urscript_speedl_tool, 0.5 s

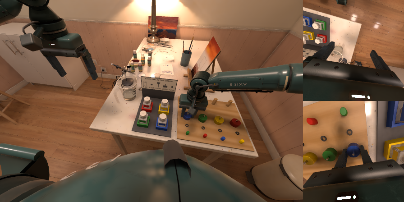R 181 463 327, 1 100 0, -99 1 17, 38. L -252 222 327, 0 100 0, -99 0 16, 110. Base. Camera 493, 0 74 67, 100 0 0

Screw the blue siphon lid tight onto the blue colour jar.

speedl(in_tool([0.036, 0.021, -0.067, 0.00, -0.01, -0.46]), a=5) # right
rq_move(177) # right
speedl(in_tool([0.000, 0.000, 0.000, 0.00, 0.00, 0.00]), a=5) # left
rq_move(0) # left
set_base([0.000, 0.000, 0.000])
